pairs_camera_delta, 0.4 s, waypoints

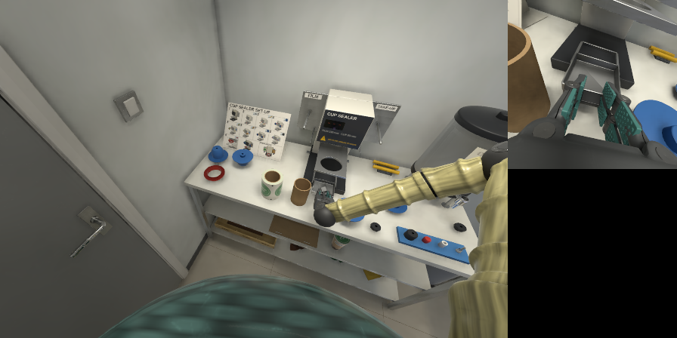R 348 133 944, 31 -21 93, 93 25 -25, 31. Base. Camera 840, 0 -70 -72

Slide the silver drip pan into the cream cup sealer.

position x=+12 y=-25 z=+24 rotation rx=+0.2 ry=-0.1 rz=-0.1 grip=-31 | base forward=+0 left=+0 turn_left=+0.0
